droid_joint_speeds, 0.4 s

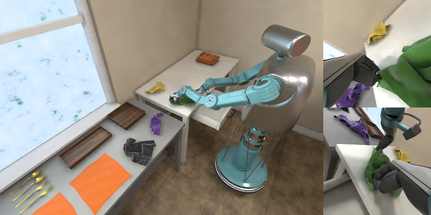R joints 44 2 -54 72 12 -63 32, 541 28 816, 0 0 -100, 93 36 0, 0, tips 15 51 119, 22 54 125, 5 50 122. L joints 57 7 -47 44 17 -48 35, 677 151 822, 5 1 -100, -100 -2 -5, 0, tips 16 -45 122, 21 -56 125, 3 -54 123. Torso joints 339. Base. Camera 47 1121 1759, 48 -59 -65, -80 -59 -4

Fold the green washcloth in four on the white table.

[0.02, 0.07, 0.05, 0.15, 0.03, -0.10, -0.01, 1.00, 0.000, 0.000, 0.000, 0.000, 0.000, 0.000, 0.000, 0.000, 0.000, -0.05, 0.08, 0.01, 0.31, -0.05, -0.20, 0.09, 1.00, 0.000, 0.000, 0.000, 0.000, 0.000, 0.000, 0.000, 0.000, 0.000, 0.000, 0.000, 0.000, 0.000]
